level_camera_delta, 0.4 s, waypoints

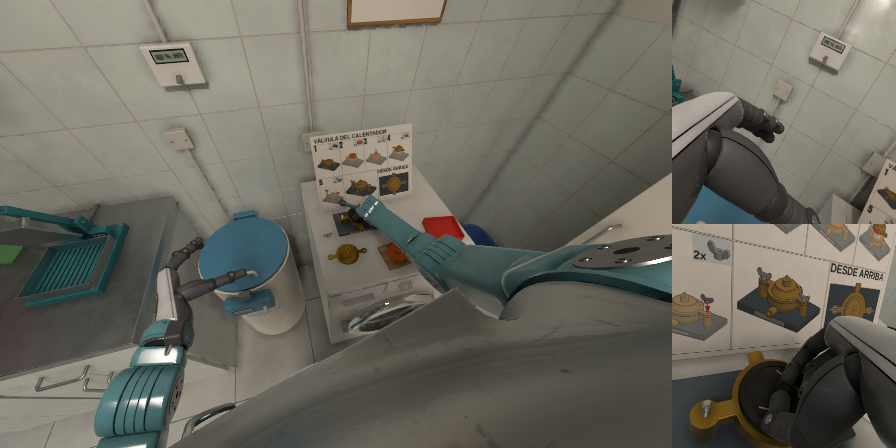R 85 673 581, -30 94 18, 49 -2 87, 2, tips 17 34 106, 18 59 108, 7 44 66. L -234 390 222, 46 33 83, 85 12 -51, 96, tips 15 12 123, 21 -106 124, 4 -106 125. Base. Camera 724, 0 78 62, 100 0 0

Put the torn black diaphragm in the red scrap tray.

R515466497500502500498t501503498i501494498m500501496 L500500500 B500500500
